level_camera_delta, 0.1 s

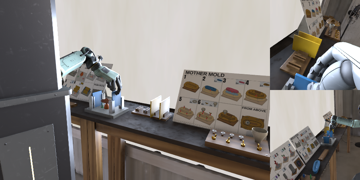R -107 263 1061, 21 94 27, 86 -5 -51, 1, tips 20 45 148, 30 65 150, 8 65 150, -13 52 67. Base. Camera 402, 0 23 97, 100 -1 0

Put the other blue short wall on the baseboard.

R499523500500500500499t502514496i499493497m500493497r500500500 B500500500
